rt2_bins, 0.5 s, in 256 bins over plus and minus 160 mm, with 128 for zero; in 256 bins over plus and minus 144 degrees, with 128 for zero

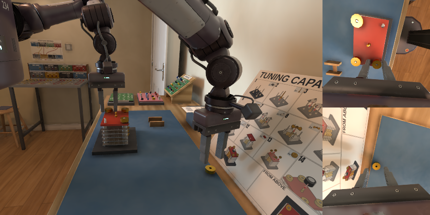R 624 -226 911, 0 0 -100, -98 -19 0, 41. L 382 47 965, 1 -1 -100, -100 7 -1, 32. Base. Camera 380 -562 1148, 29 91 -29, 96 -29 4

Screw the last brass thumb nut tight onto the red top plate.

0 128 128 128 128 128 128 160 128 128 128 128 128 184 255 128 128 128
